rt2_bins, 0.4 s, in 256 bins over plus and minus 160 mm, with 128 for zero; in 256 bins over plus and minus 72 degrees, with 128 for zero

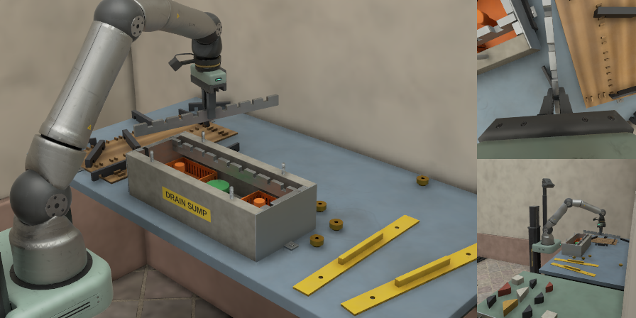R 604 133 123, 0 0 -100, 25 97 0, 10. Base. Camera -529 -1147 777, 63 65 -42, 71 -70 -2

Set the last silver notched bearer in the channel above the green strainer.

0 84 84 160 128 129 95 255 128 128 128
